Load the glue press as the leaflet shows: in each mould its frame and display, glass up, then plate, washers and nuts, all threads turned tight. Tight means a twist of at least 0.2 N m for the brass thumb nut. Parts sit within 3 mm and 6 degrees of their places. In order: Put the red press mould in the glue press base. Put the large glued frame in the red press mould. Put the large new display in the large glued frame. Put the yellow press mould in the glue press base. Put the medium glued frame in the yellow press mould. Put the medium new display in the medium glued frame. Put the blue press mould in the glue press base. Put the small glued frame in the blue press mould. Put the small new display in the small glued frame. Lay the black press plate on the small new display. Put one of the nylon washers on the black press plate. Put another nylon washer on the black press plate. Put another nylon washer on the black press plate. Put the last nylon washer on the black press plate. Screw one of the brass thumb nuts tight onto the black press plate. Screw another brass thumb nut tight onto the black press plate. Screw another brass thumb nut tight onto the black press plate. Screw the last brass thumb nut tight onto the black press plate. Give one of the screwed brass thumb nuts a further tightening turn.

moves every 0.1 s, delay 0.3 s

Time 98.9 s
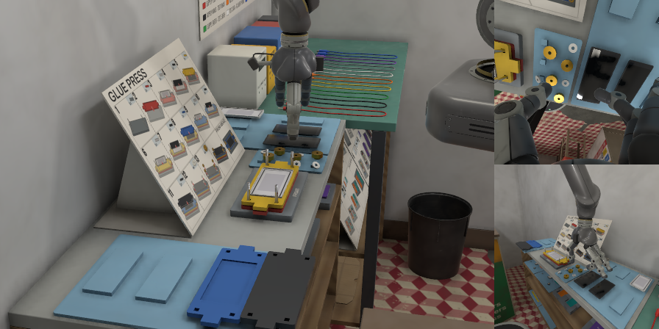C523 R524636628499600497510503599069t500446676i530624658m500539667r470625657e564486585

R501510504501500500500t500501504i500498502m500494499r500496503e498506506
Rt500499500i500501499m500500501r500500499
Rt500502496m500501501r500501499
Rt500502497i500500499m500498500r500500501
R500501500t500501495i500501499m500502500r500501499
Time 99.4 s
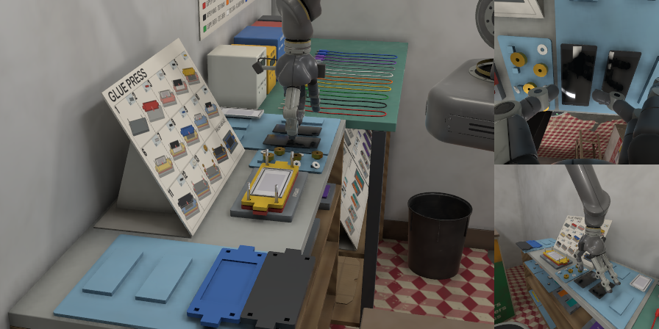C523 R526642636499600497524503597053t500458671i530623659m500534664r470622659e562493592

R500506500t500500496
R500511500r500502498
R499514501
R499514501
R500512500
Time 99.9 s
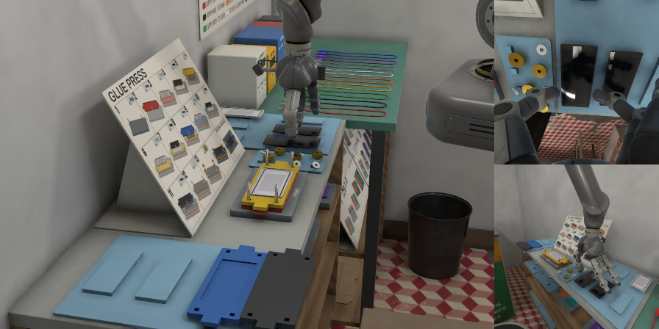C523 R526644636499600497523503597053t500461664i530625657m500537665r470620661e562493592

R500508500
R500504500
hold
hold
Rt500501498m500498496r500502498
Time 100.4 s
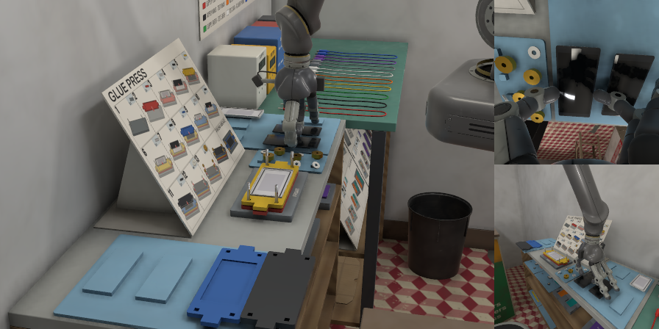C523 R526650636499600497523503597054t500460663i530625657m500537665r470622659e559498595

Rt500505495m500495495
hold
Rm500496499
Rt500500502i500499501m500497499
Rt500501503i500494505m500493498r500499501
Ri500493506r500495504
R500495500t500504499i500493506m500494497r500493505
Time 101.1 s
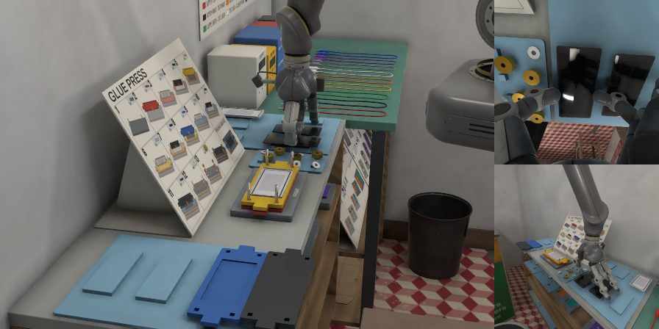C523 R526650636499600497523503597051t500462659i530625657m500536661r470622660e559498595

R500488500i500492506r500493505
R500484500i500492506m500495498r500492505
R500483500i500493505r500492505
R500488500i500493505r500492505
Rr500492505
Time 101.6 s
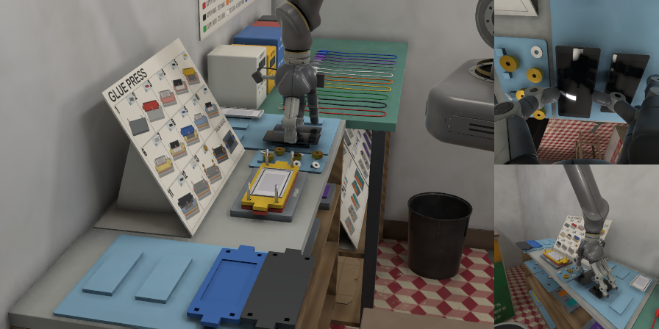C523 R526647636499600497523503597051t500461662i530615665m500535660r470614666e560496594

hold
hold
R500488500
R500476498500497500500
R498469489500490500500i500501499r500498501
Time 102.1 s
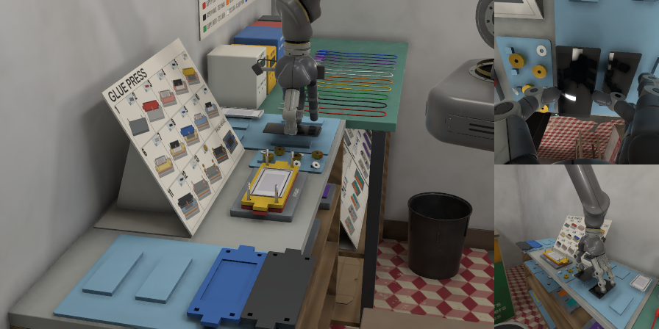C523 R526643636499600497523503597051t500461661i530607671m500535660r470603673e562493592

R495468477500482500500
R491475464500474500500
R489486453500470500500i500498501
R488495450501469500500
R489499451501468500500i500497502
